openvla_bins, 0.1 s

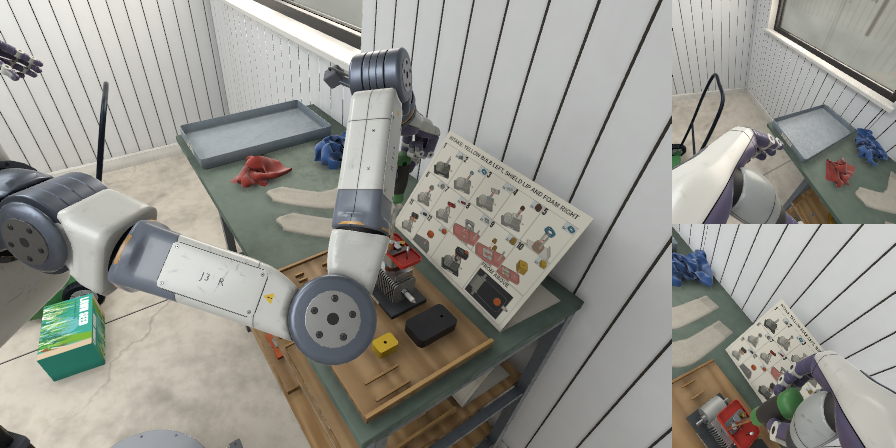R 116 -101 731, -1 77 63, 65 -48 59, 26, tips 14 26 124, 24 67 125, 6 68 125, -9 40 60, -21 39 54. L -705 -350 911, 76 45 46, 19 53 -82, 96, tips 15 12 123, 21 -106 124, 4 -106 125, -13 -107 122, -28 -104 102. Camera 739, 0 -78 -63

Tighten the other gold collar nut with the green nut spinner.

128 128 128 128 163 157 30 128 128 128 128 128 128 128 128 128 128 128 128 128 129 127 128 128 128 128 128 128 255 128 128 128 128 128 128 128 128 128 128 128 128 128 128 128
